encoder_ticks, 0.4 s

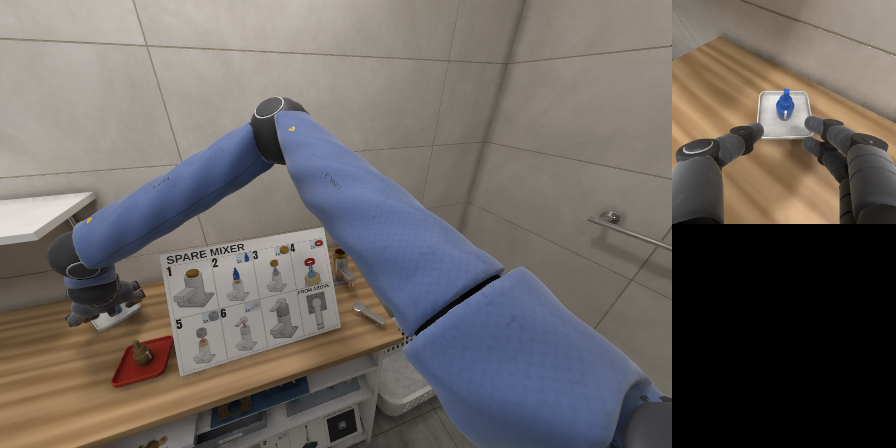R joints 110 -1 -119 95 -47 -25 -108, 874 273 81, 65 26 -71, 37 -93 0, 52, tips 0 -38 177, 15 36 178, -15 36 178. Torso joints 572. Base. Camera 137 -46 615, 77 -43 -48, -49 -87 0
3300,2040,698,3126,1517,1759,821,52,0,-38,177,15,36,178,-15,36,178,572,0,0,2048

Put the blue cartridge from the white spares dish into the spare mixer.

3267,2006,676,3014,1562,1797,760,52,0,-38,177,15,36,178,-15,36,178,572,0,0,2048
